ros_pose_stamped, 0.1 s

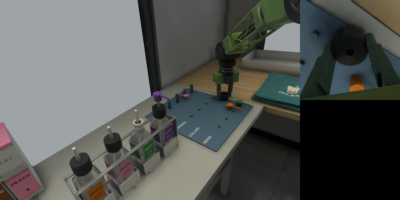R 1034 -283 15, 0 0 -100, -31 -95 0, 45. Base. Camera 392 311 500, 84 -25 -49, -35 -93 -13
pose: {position: {x: 1.0338, y: -0.2828, z: 0.0151}, orientation: {x: -0.988, y: 0.155, z: -0.001, w: 0.000}}
gripper: {position: 0.0447}
base: {forward: 0.0000, left: 0.0000, turn_left: 0.000}

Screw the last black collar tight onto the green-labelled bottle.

pose: {position: {x: 1.0287, y: -0.2713, z: 0.0487}, orientation: {x: -0.995, y: 0.099, z: -0.001, w: 0.000}}
gripper: {position: 0.0371}
base: {forward: 0.0000, left: 0.0001, turn_left: 0.000}
